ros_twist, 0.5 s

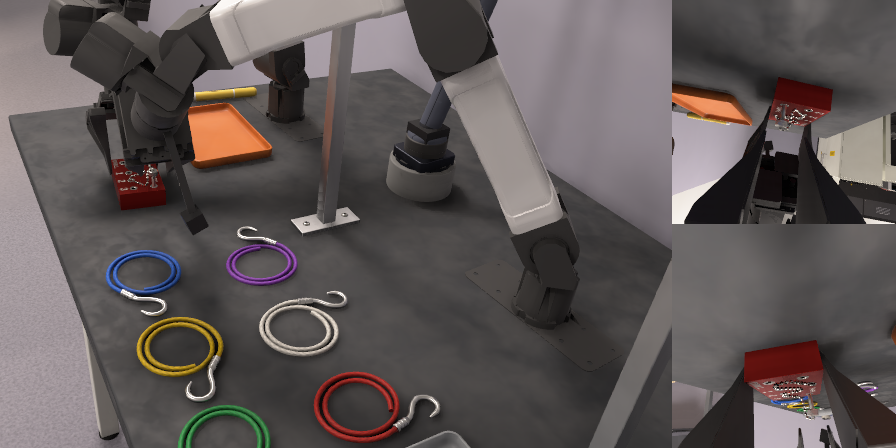R 371 -208 779, 13 56 -82, -98 21 -1, 60. L 380 -95 831, -16 -76 -64, 98 -19 -2, 32. Camera 655 660 1274, -51 -67 -55, -83 56 9

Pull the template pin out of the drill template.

right_twist: {linear: {x: 0.000, y: 0.000, z: 0.000}, angular: {x: 0.00, y: 0.00, z: 0.00}}
right_gripper: {position: 0.055}
left_twist: {linear: {x: -0.006, y: -0.050, z: -0.033}, angular: {x: -0.04, y: -0.05, z: -0.03}}
left_gripper: {position: 0.032}
